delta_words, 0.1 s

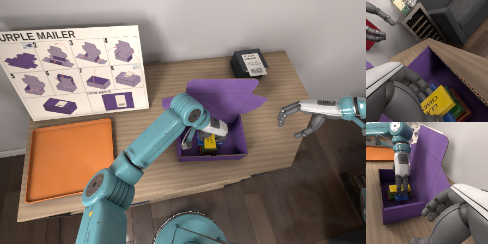R 382 532 231, -28 91 -32, -75 0 66, 42, tips 16 18 124, 21 75 125, 4 75 125. L 153 639 230, 0 100 0, -100 0 -6, 36, tips 15 -19 125, 21 -70 125, 4 -70 126. Base. Camera 694, 8 91 41, 100 -8 0

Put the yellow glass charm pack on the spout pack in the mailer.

R right 0 close 1t500500500i500500500m500500500 L right 0 tipaway 0 open 2t500500500i500499500m500498500 B500500500
